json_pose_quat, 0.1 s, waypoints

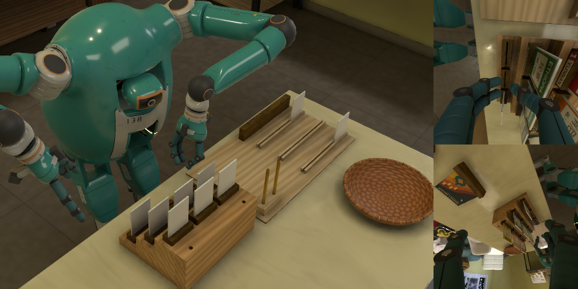R 379 -391 1094, 22 42 -88, -89 45 -1, 126, tips 0 -75 146, 12 74 147, -12 74 147. L 337 -17 940, -3 -20 -98, 99 11 -5, 14, tips 0 16 146, 12 -15 147, -12 -15 146. Base. Camera 1231 -852 2025, -52 56 -64, 70 71 5
{"right": {"position": [0.379, -0.391, 1.094], "rotation": [0.212, -0.510, 0.824, 0.126], "gripper": 0.126, "thumb": [0.000, -0.075, 0.146], "index": [0.012, 0.074, 0.147], "middle": [-0.012, 0.074, 0.147]}, "left": {"position": [0.337, -0.017, 0.940], "rotation": [0.058, 0.661, 0.743, -0.084], "gripper": 0.014, "thumb": [0.000, 0.016, 0.146], "index": [0.012, -0.015, 0.147], "middle": [-0.012, -0.015, 0.146]}, "base": [0.000, 0.000, 0.000]}

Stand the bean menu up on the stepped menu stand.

{"right": {"position": [0.379, -0.390, 1.094], "rotation": [0.210, -0.506, 0.827, 0.122]}, "left": {"position": [0.343, 0.040, 0.941], "rotation": [0.054, 0.661, 0.743, -0.088], "thumb": [0.000, 0.016, 0.145], "middle": [-0.012, -0.013, 0.146]}, "base": [0.000, 0.000, 0.001]}
